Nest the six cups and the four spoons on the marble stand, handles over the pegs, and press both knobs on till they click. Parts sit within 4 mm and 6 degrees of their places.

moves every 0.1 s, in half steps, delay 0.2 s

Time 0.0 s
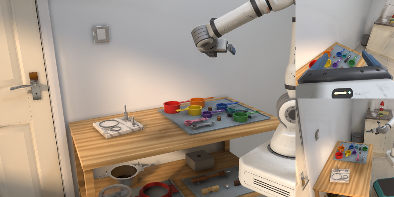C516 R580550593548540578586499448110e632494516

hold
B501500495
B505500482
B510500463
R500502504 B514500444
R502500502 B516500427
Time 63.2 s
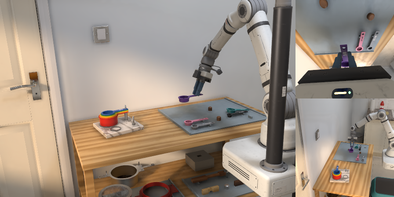C516 R551608641462591485536500407019e605506578

R397488488500496500500
R397488488
R396490490500498502500
R396492490500496502500
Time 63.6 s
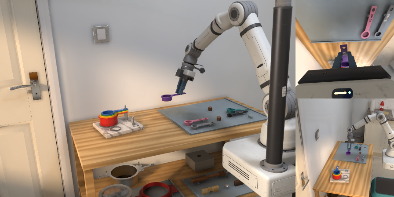C516 R529605638463591484539499408019e595509579

R394494490500496502500
R395496488500496502500
R397496488
R396496490502498502500
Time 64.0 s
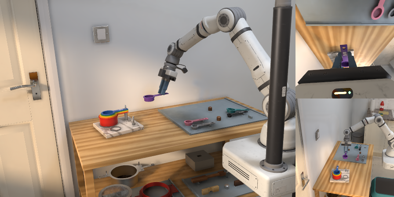C516 R506604636463591482542499409019e583516581

R396498490500496502500
R396502490500496500500
R394506490500496500500
R397510488
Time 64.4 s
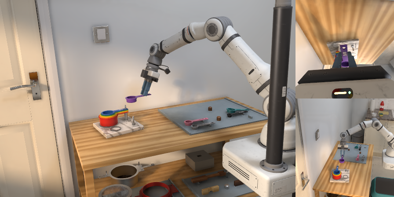C516 R483604633463591481544499410019e570526584

R407516489500498502500
R419522491
R440528493500498502500
R464532496
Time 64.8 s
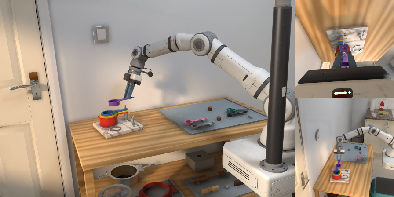C516 R463607631464591480546499411019e556542586

R484524498
R496512500
R500504500
hold
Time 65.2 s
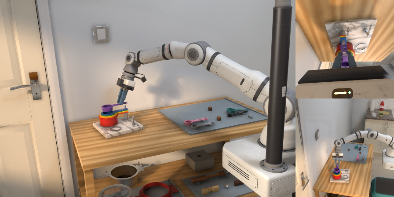C516 R458612630463591480547499412019e553548587

hold
R502500500
hold
hold
hold
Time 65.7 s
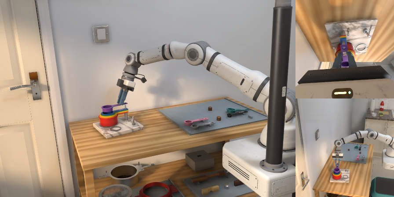C516 R458612630463591480547499411019e553547587

R500502500
R500506502
R500512502
R500514500
R500518498
R500522498
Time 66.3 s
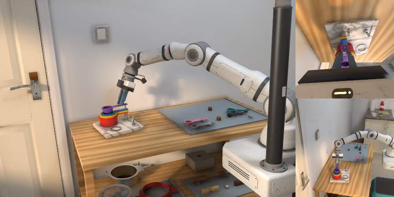C516 R458614631463591480547499411019e552548587

R502518500
R500510500500500500512
R500504500
hold
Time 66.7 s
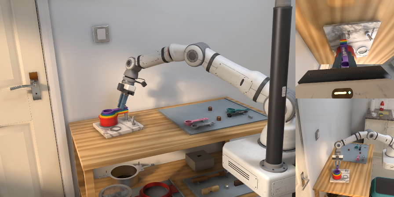C516 R458618630463591480546499411019e552549587

hold
R502496500
R510480501
R522462503500500500503
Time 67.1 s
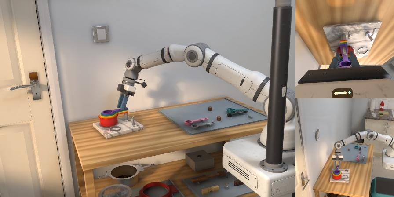C516 R458619630463591480546499411031e552549587

R552460506500502502500
R581474511
R601484514500504500500
R605490514500504500500
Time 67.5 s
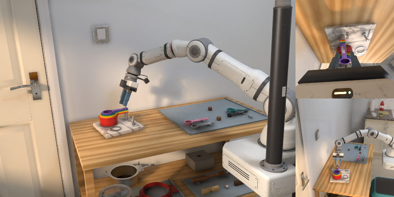C516 R466612632462591480546500411034e560538586

R607494514
R609496515500502500500
R609500515500504500500
R607500514498504500500
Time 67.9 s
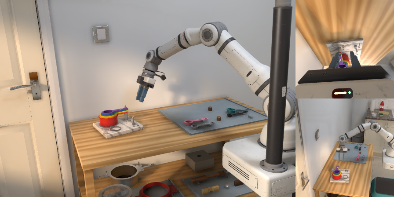C516 R492611636461590482543500410034e574523585

R607502514498504500500
R607502514
R607502514500502500500
R607504514500504500500
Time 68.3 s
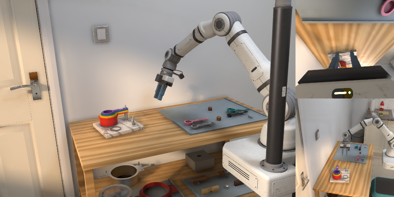C516 R512611638460590482540500409034e587515584

R607506514498504500500
R607504514498504502500
R607506516
R609506515500502500500
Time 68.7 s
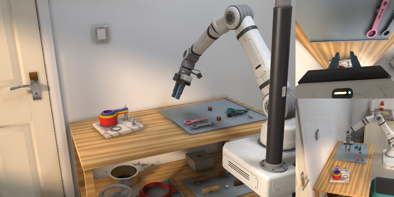C516 R536612642458589483538500408034e599511583

R607508514500504500500
R607508514500504500500
R607510514500504500500
R607512514
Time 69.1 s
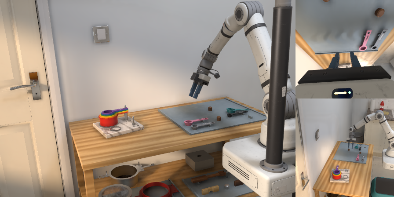C516 R559614645457589484535501406034e609508583

R607512514498502500500
R607514514498504500500
R605518514500504500500
R605520514500504500500
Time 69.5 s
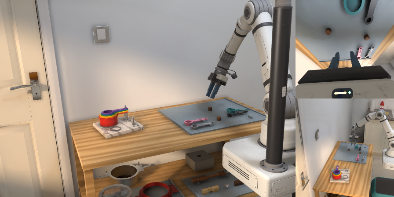C516 R582616649456588484533500406034e619509586

R605524514
R603528514500502500500
R593536513500504500500
R579542511500504500500
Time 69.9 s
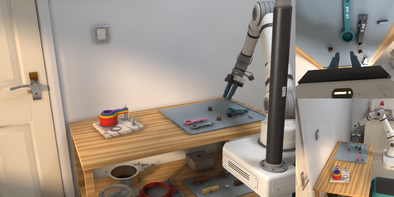C516 R605621652455588486531500405034e629512590

R553546508
R532544504
R514530500500500500500
R504514500
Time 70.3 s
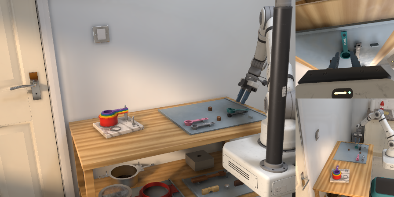C516 R621631655454588486529500404034e636517596

R498504500
R498502500
hold
hold
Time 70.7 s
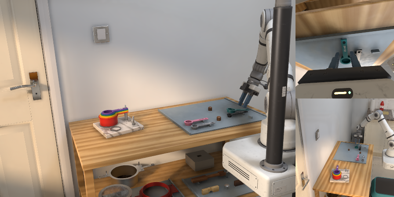C516 R621633655454587486529500404034e636518597

hold
R500508498
R498518498500500500493
R498520498
R500514500
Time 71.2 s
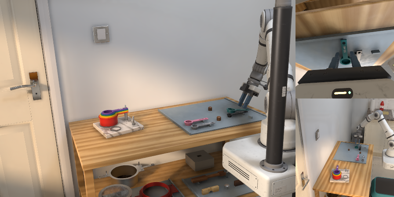C516 R621635654454588486529500404034e636519598

hold
hold
R500500500500502500483
hold
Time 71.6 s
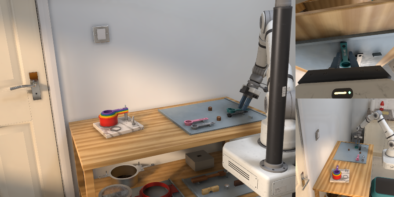C516 R621637654454588486529500404027e636520599

hold
hold
R500500500500500498493
hold
hold
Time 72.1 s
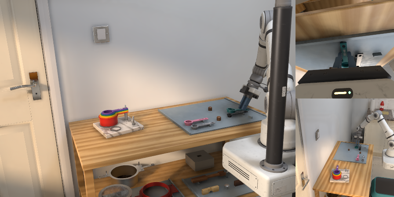C516 R621637654454588487528500404017e636520599

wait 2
R496476498
R488452497500498500500
R467436490
R443436485500498498500
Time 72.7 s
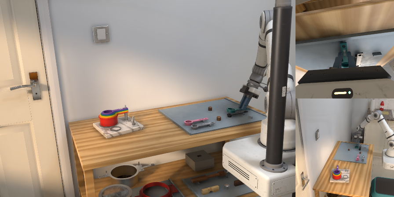C516 R621634654454588487528500404017e635517596

R422444479500496498500
R410456474500496498500
R404468473
R400474473500496498500
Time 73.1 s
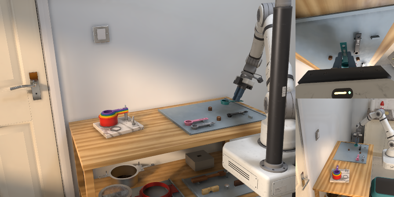C516 R607621650456589486530500405017e627509587

R398480472
R398484472500496498500
R398488472502496498500
R397490472502496498500
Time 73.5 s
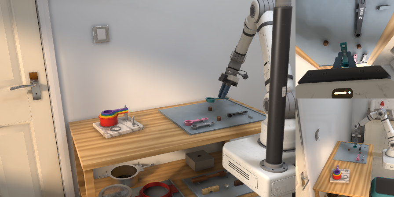C516 R585616644458590485533500405017e617506581

R398492472
R398494472500496500500
R398496472500496498500
R397496470500496498500
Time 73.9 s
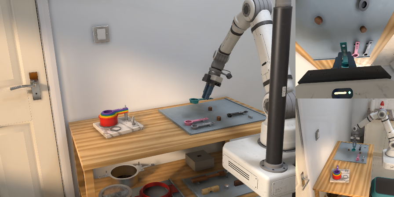C516 R563614638460590485535500406017e608505577

R397498470502496498500
R398500472502496498500
R398500472
R398500472500496500500
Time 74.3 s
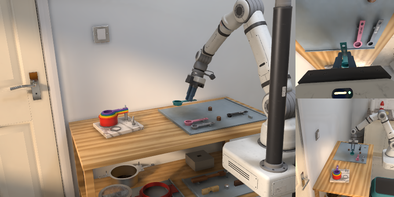C516 R541614631463592485538500408017e598506575

R397500472500496498500
R397502472500496498500
R399502470502496498500
R398502472
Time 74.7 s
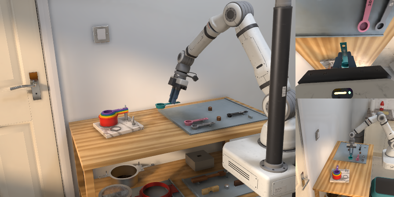C516 R518614624465592484541499409017e587510575

R398504472502498498500
R398506472500496498500
R399508470500496498500
R399510470502496500500
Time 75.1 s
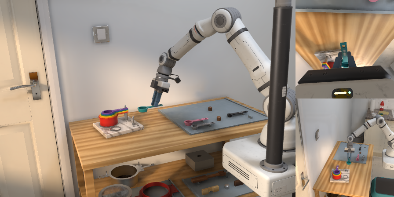C516 R493615617468593484544500410017e575517574

R404512473502496500500
R416514476
R438522483500498500500
R457524489
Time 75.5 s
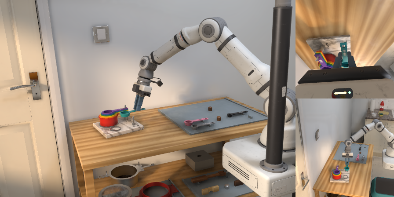C516 R475617612469594484546500411017e562526574

R479518494500500500500
R494510497
R500504500
hold
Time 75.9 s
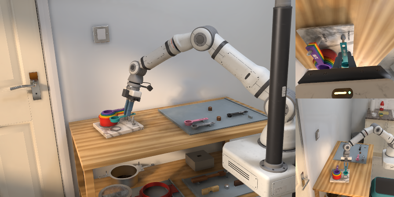C516 R467622609470594484546499411017e557531574

hold
R502500500
hold
hold
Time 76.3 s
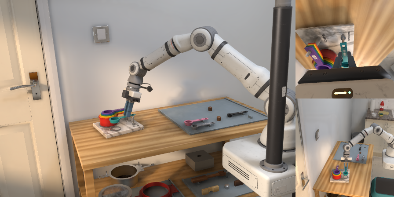C516 R467622609470594484546500411017e557531574

hold
R500502500
R500508502
R500512502
R500514500500500502500
R500518498
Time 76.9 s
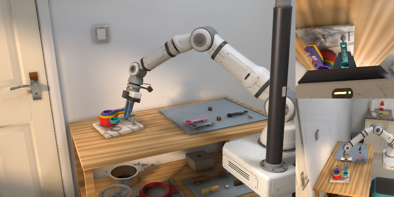C516 R467623610470594484546500411017e557532575

R502522500
R500526500
R500526500
R500520498
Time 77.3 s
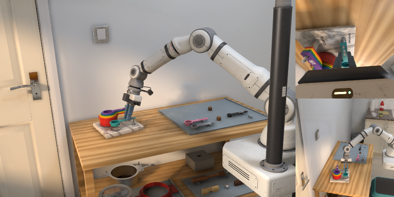C516 R467628610469594484546500411017e556533576

R500512500500500500512
hold
hold
hold
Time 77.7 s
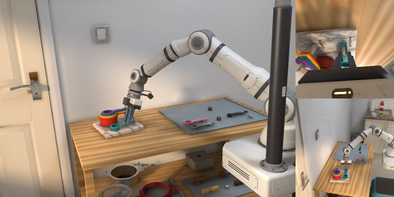C516 R467632610469594483546500411022e555535576

R502494498
R504476498
R510456501500502500505
R536448504
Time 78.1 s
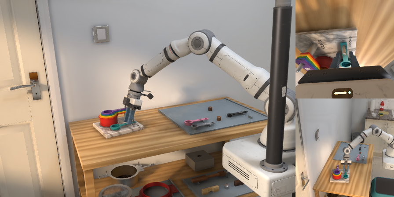C516 R467631610469594483546500411029e556533576

R568450506500502500500
R590462506500504502500
R600478509498506502500
R606492510
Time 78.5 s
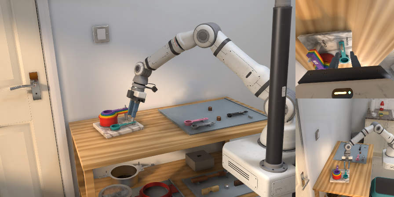C516 R480620611468593484544500410034e566522573

R606500510500504500500
R606504508500504502500
R606506508498504502500
R606508510498506500500
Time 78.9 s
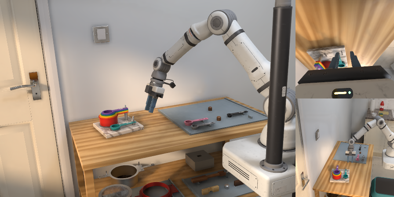C516 R503619613466593485541500409034e580512572

R606510508500506500500
R606510508500504500500
R606512508498504500500
R606516510498504500500
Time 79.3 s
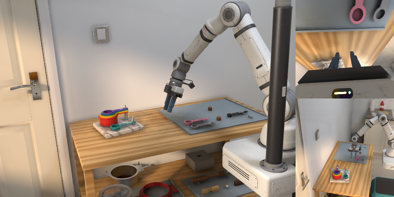C516 R526621615464592486537500407034e592506571

R604518510500504502500
R596520509500504502500
R584524508500504500500
R564530505
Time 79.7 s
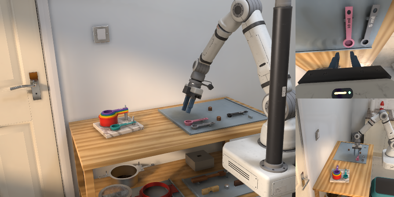C516 R546625618462591486535500406034e602504571

R542530503500502498500
R520522500
R506512501500500500500
hold
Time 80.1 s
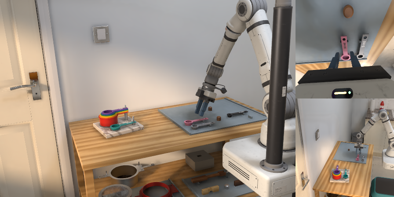C516 R558631619462591487532500405034e605505575

R500502500
hold
hold
hold
R500510500
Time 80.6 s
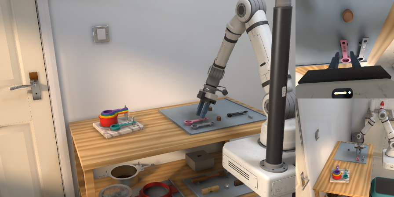C516 R558632619462591487533500406034e604505575

R500518500500500500493
R500518500
R500514498
hold
